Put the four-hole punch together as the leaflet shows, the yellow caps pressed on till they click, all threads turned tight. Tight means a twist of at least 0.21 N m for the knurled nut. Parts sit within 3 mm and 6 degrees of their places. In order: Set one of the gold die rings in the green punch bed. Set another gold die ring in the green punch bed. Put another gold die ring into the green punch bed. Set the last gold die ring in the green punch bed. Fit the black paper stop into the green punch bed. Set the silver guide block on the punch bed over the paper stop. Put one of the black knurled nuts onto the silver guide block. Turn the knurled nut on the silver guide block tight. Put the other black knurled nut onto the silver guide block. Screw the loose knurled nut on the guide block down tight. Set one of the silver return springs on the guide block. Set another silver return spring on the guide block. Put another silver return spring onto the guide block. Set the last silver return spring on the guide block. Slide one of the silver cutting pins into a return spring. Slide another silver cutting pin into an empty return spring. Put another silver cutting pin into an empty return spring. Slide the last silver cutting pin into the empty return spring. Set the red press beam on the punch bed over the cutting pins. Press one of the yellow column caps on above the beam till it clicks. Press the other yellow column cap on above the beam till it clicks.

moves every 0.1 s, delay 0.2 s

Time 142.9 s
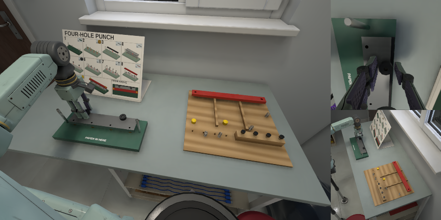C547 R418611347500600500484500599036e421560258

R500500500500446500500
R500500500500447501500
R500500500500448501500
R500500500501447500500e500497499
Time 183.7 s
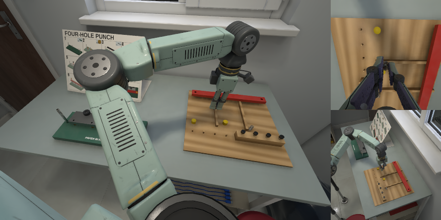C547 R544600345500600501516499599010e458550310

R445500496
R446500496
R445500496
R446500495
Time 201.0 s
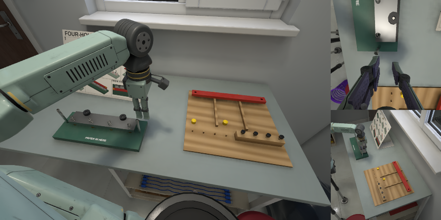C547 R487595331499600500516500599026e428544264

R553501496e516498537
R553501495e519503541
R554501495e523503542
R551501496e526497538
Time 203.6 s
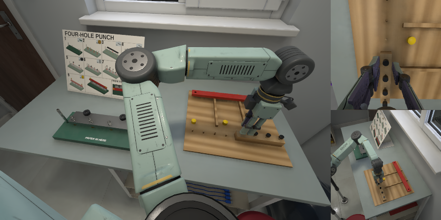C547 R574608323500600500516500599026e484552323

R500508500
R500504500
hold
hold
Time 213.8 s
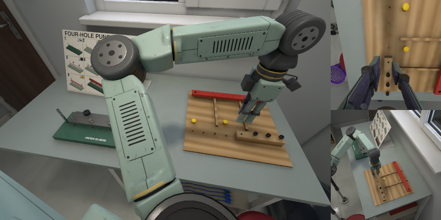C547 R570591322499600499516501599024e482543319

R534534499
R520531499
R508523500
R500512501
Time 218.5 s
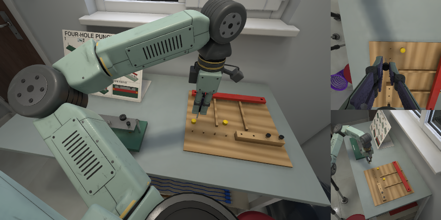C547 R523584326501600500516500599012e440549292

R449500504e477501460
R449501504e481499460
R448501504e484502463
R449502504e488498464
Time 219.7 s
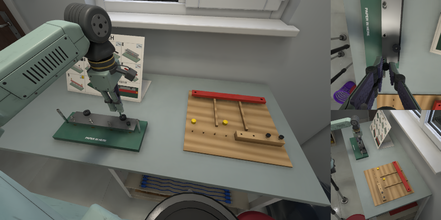C547 R455588332501600500516500599012e423551250

R490516501
R498510501
hold
R501500500
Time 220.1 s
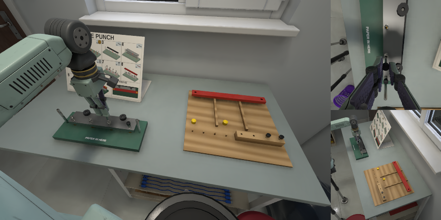C547 R445595332500600500516500599012e422552247

hold
hold
R500501501
R501502501499500500500
R501504501498500500500
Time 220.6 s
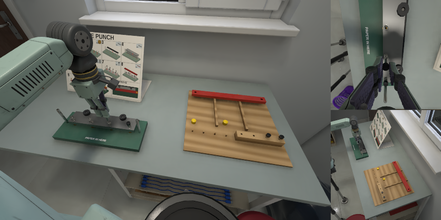C547 R446595332500600500516500599012e422552247

R500505500
R500505500
R500505500
R500505500
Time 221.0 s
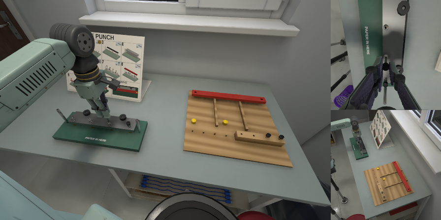C547 R446597333500600498516502599012e422553248

R500505500
R500505500
R500505500
R500505500
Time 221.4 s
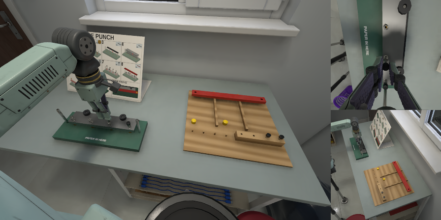C547 R446599333500600498516502599012e421554248

R500505499
R500505499
R499505500
R500505501
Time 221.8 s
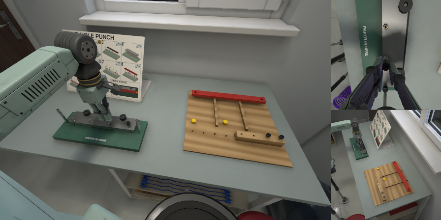C547 R446602333500600498516502599012e421555248

R500505500
R500505500
R500505500
R500505500
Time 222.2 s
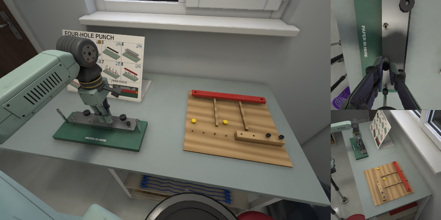C547 R446604333500600498516502599012e421556248

R500505500
R500504500
hold
hold
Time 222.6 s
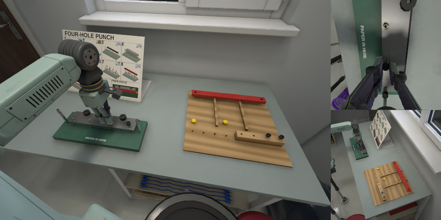C547 R446606333500600498516502599012e421557248

hold
R500500500500500500511
hold
hold
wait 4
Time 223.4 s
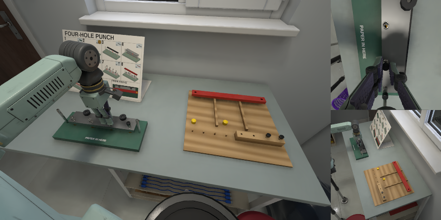C547 R446606333500600498516502599013e421557248

hold
hold
hold
R501490500
R505481499
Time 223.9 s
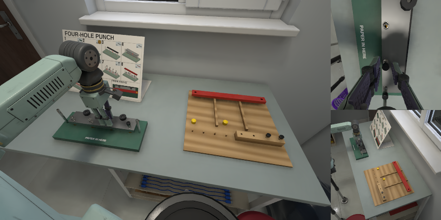C547 R446606333500600498516502599023e421557248

R519477498500500500503
R534478497
R545484497
R551489496
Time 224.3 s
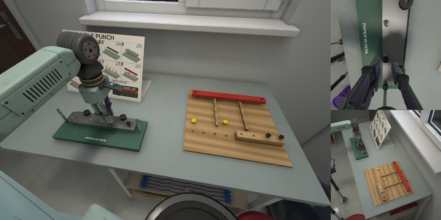C547 R451599332500600499516501599025e422552250

R554493495e508484517
R554496495e510483519
R555497496e508495528
R555498496e507504534
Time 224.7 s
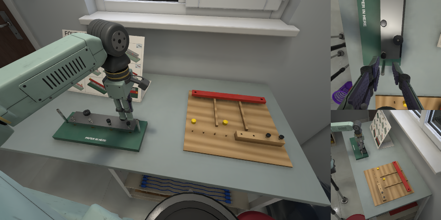C547 R473594330499600499516502599026e426545257

R555500495e511498534
R554500495e515493534
R554500496501500499500e517501540
R554500496e520501541
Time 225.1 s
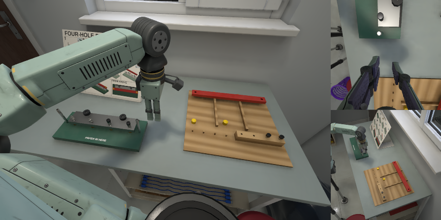C547 R498593328499600498516502599026e431543272

R554500496e524503544
R555500495e529503545
R554501496e533499541
R553501495e537504543
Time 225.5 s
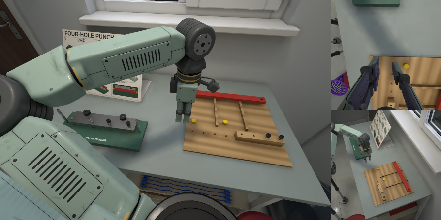C547 R521593326499600499516501599026e442544292

R554501495e540503540
R555502496e544498535
R553502496e546505534
R553502496e549507531
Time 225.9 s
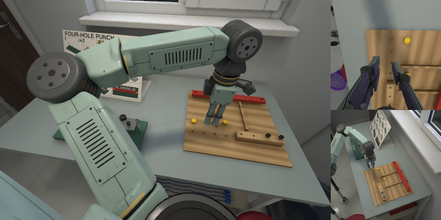C547 R545594324499600499516501599026e460544309

R554504496
R555505495
R553507495
R553509496501500499500e552514518
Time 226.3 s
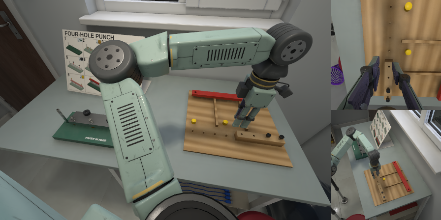C547 R569595322499600499516501599026e483544320

R549514497e549520516
R544519497
R527520498
R511517499
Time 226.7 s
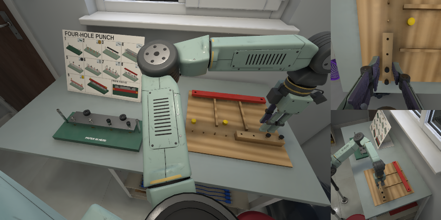C547 R591600320499600499516501599026e504549326

R502510501
hold
hold
R500500500
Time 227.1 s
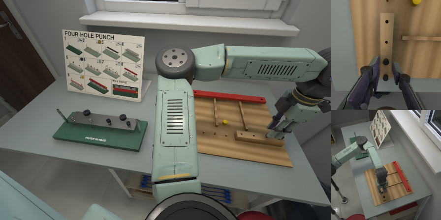C547 R597606319500600500516500599026e507551327

hold
hold
R500505500
R500509500
R500511500
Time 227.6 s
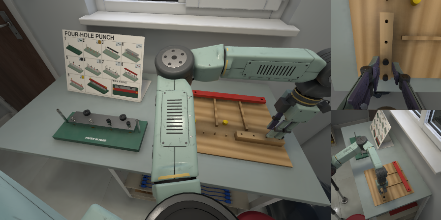C547 R597607319500600500516500599026e507552327

R499511500
R499508500
R500505500
hold
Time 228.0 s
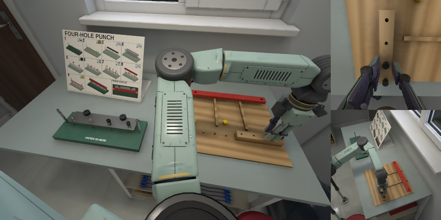C547 R596611319500600500516500599026e506554327

hold
R500500500500500500481
hold
hold
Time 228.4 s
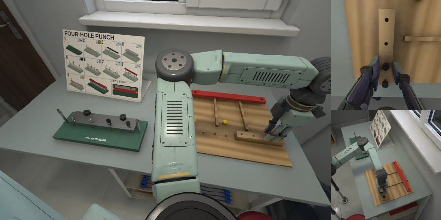C547 R596612319500600500516500599025e506554327

hold
hold
hold
hold
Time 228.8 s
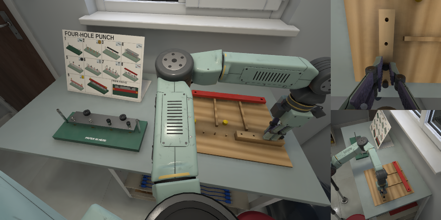C547 R596612319500600500516500599013e506554327

hold
hold
hold
R500491500
R500482500
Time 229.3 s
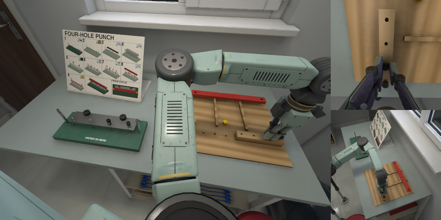C547 R596612319500600500516500599012e506554327

R499476500
R496473500
R484469501
R471467503
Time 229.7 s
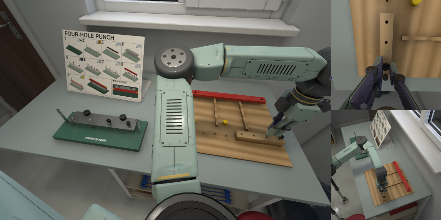C547 R595601319500600500516500599012e506550326

R459471505
R452478505
R448484505
R447488505
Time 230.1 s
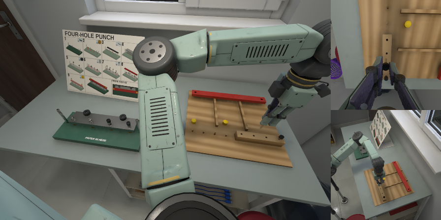C547 R577589321501600500516500599012e490545322

R447492505
R447494505
R446495505
R446496505e455504473
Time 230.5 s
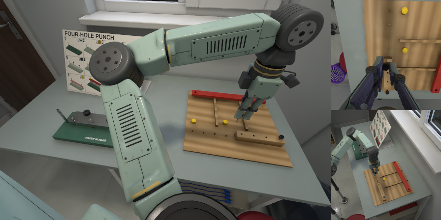C547 R556586323501600500516500599012e469547316

R445497505e455499467
R445498506e458501465
R446499505e461498460
R447499505e465498459
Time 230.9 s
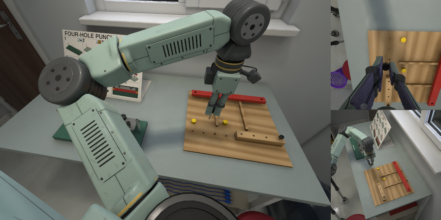C547 R533584325501600500516500599012e449549302

R447499505e469496457
R447500505e472501459
R446500505e476500458
R447500506e481498460
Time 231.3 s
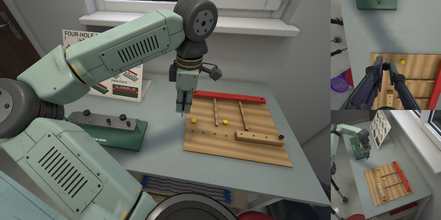C547 R509584328501600500516500599012e434549283

R446501506e483502463
R446501505e487499463
R446501505e490499466
R447501505e492502472
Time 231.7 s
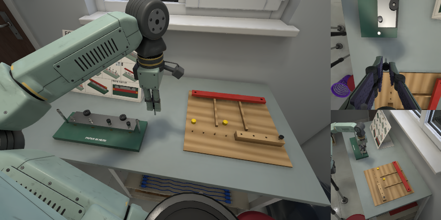C547 R483584330501600500516500599012e427549266

R447503505e495497472
R447503505e496498476
R446503505e495506483
R448505506e496507487
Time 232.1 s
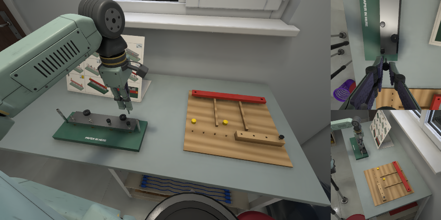C547 R462585332501600500516500599012e424549254

R447507506e500496486
R448508506e500496489
R451511505e498504493
R457515505
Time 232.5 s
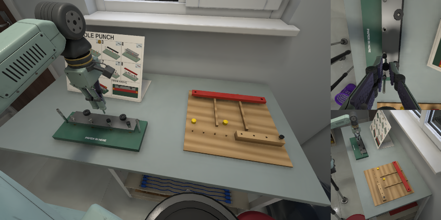C547 R439588334501600499516501599012e423550249

R473517504
R489516502
R498510501
hold
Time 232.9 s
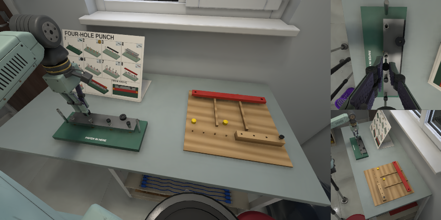C547 R426594336500600500516500599012e421554248

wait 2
R500501500
R500502501
R501504501
R501505501499500500500
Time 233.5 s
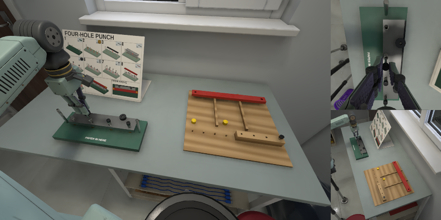C547 R426595336500600500516500599012e421554248

R500505500
R500505500
R500505500
R500505500
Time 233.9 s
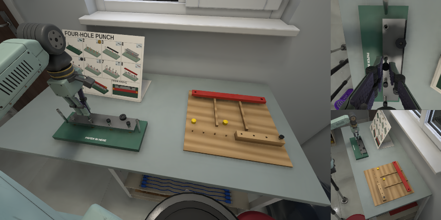C547 R426597336500600499516501599012e421555248

R500505500
R500505500
R500505500
R500505499
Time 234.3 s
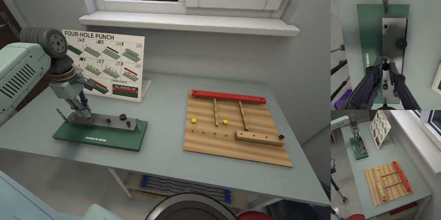C547 R426600336500600499516501599012e421556248

R500505499
R500505500
R500505500
R500505500
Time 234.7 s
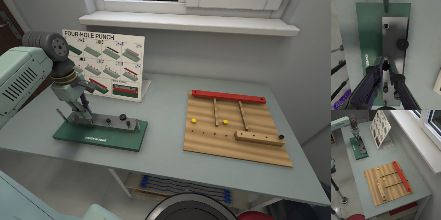C547 R426602336500600499516501599012e420557248

R500505500
R500505500
R500505500
R500505500
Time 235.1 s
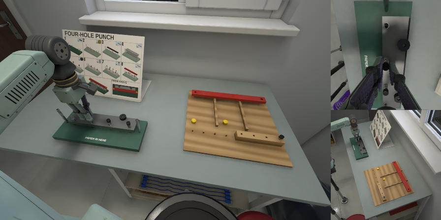C547 R426604336500600499516501599012e420558248

R500504500
hold
hold
R500500500
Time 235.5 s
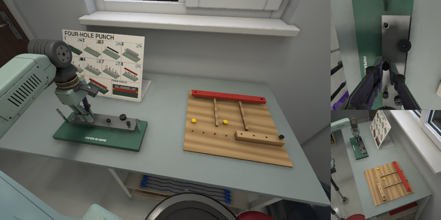C547 R426606336500600499516501599012e420559247

hold
R500500500500500500511
hold
hold
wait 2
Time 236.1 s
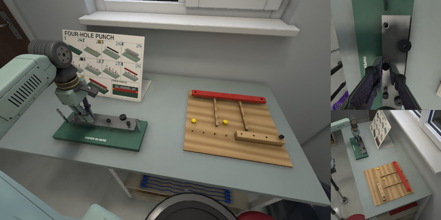C547 R426606336500600499516501599020e420559247

hold
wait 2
R501492500
R504483500500500500503
R517480498
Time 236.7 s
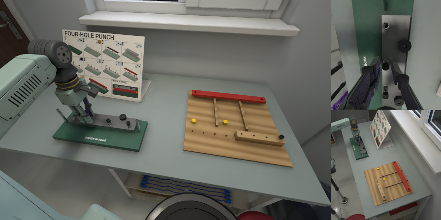C547 R426605336500600499516501599023e420559247

R532483497
R543486496
R549490495
R553493495
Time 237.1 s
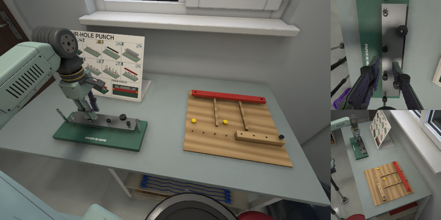C547 R441597334500600499516501599026e421554248

R554494495
R553496495
R552497495e507486515
R553497495
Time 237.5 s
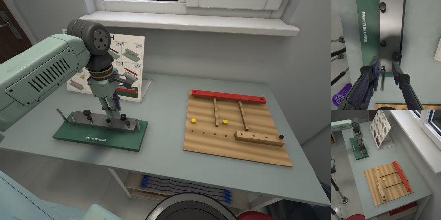C547 R462594332499600499516501599026e423549253

R554498495
R553499495e507498527
R554499495e508504534
R553499495
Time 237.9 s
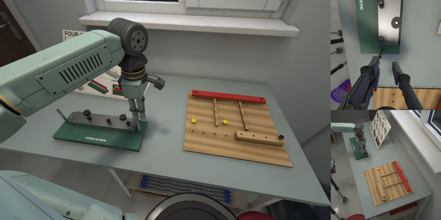C547 R488594330499600499516501599026e427545262

R553499495
R553500495e516501539
R553500495e520503542
R553501495e524503543
